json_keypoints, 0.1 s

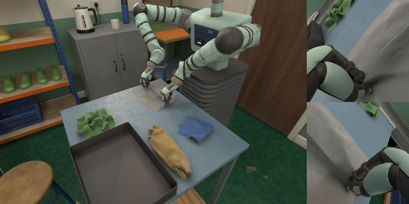R 475 -87 14, 1 0 -100, 100 7 1, 0, tips 12 32 105, 18 42 106, 2 43 105. L 465 110 13, 1 -1 -100, -100 1 -1, 0, tips 13 -24 104, 18 -36 103, 4 -37 105. Base. Camera 912 711 576, -42 -68 -60, -85 53 -1
{"right": {"points": [473.4, -86.9, 134.1, 464.8, -87.5, 13.9, 484.7, -86.1, 14.2], "thumb": [11.9, 31.7, 105.4], "index": [17.7, 42.2, 105.5], "middle": [2.0, 43.5, 105.5]}, "left": {"points": [463.4, 110.8, 133.1, 454.7, 110.0, 13.0, 474.7, 109.8, 13.2], "thumb": [12.9, -23.9, 104.3], "index": [17.6, -35.7, 103.2], "middle": [3.7, -36.8, 105.1]}, "base": [0.0, 0.0, 0.000]}

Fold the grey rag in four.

{"right": {"points": [475.7, -86.8, 136.5, 466.8, -87.4, 16.4, 486.8, -86.1, 16.6], "thumb": [15.9, 62.8, 89.7], "index": [15.5, 23.0, 96.0], "middle": [4.1, 33.3, 100.0]}, "left": {"points": [465.4, 110.8, 135.6, 456.8, 110.1, 15.5, 476.8, 110.0, 15.7], "thumb": [15.8, -52.4, 93.1], "index": [14.8, -21.9, 95.2], "middle": [4.4, -29.0, 100.6]}, "base": [0.0, 0.1, 0.000]}
